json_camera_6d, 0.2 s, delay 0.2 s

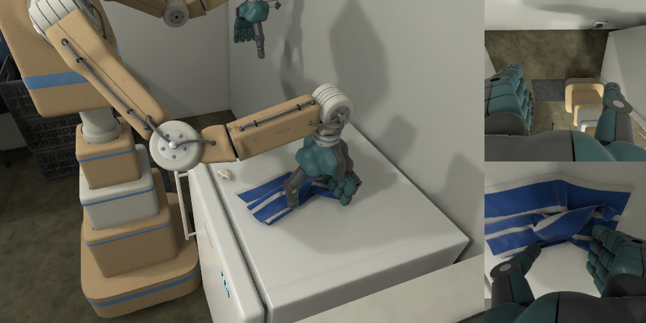R 190 83 876, 2 75 67, 93 -26 27, 101, tips 0 -65 180, 43 62 184, 14 62 184, -14 62 184, -43 62 184. L 45 -498 1435, 0 75 66, 33 62 -71, 156, tips 0 97 180, 43 -93 183, 14 -93 183, -14 -93 183, -43 -93 183. Camera 667, 0 -76 -65
{"right": {"position": [0.190, 0.083, 0.876], "rotation": [-0.372, -0.614, 0.696, 0.928, -0.258, 0.268], "gripper": 0.101, "thumb": [0.000, -0.065, 0.180], "index": [0.043, 0.062, 0.184], "middle": [0.014, 0.062, 0.184], "ring": [-0.014, 0.062, 0.184], "little": [-0.043, 0.062, 0.184]}, "left": {"position": [0.045, -0.498, 1.435], "rotation": [0.943, -0.220, 0.250, 0.332, 0.619, -0.711], "gripper": 0.156, "thumb": [0.000, 0.097, 0.180], "index": [0.043, -0.093, 0.183], "middle": [0.014, -0.093, 0.183], "ring": [-0.014, -0.093, 0.183], "little": [-0.043, -0.093, 0.183]}}

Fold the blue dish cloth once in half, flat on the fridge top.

{"right": {"position": [0.190, 0.088, 0.880], "rotation": [-0.374, -0.612, 0.697, 0.927, -0.261, 0.268], "gripper": 0.101, "thumb": [0.000, -0.065, 0.180], "index": [0.043, 0.062, 0.184], "middle": [0.014, 0.062, 0.184], "ring": [-0.014, 0.062, 0.184], "little": [-0.043, 0.062, 0.184]}, "left": {"position": [0.045, -0.498, 1.435], "rotation": [0.943, -0.221, 0.249, 0.333, 0.618, -0.712], "gripper": 0.156, "thumb": [0.000, 0.097, 0.180], "index": [0.043, -0.093, 0.183], "middle": [0.014, -0.093, 0.183], "ring": [-0.014, -0.093, 0.183], "little": [-0.043, -0.093, 0.183]}}
